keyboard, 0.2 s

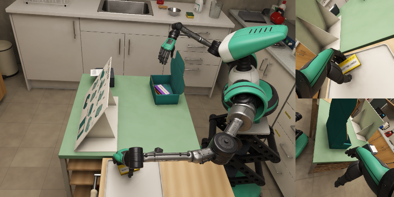R 207 766 1473, 0 100 0, -49 0 -87, 96, tips 15 -12 123, 21 106 124, 4 106 125, -12 107 122, -28 104 102. L -10 863 649, -1 100 0, 41 0 -91, 55, tips 15 -12 124, 21 -81 126, 4 -82 125, -12 -83 122, -27 -85 110. Base. Camera 1683, 5 60 80, 100 -9 0

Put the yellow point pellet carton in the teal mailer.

L> x4 thumb 1 -3 0 index 0 3 0 middle 0 3 0 ring 0 3 0 little 0 1 0
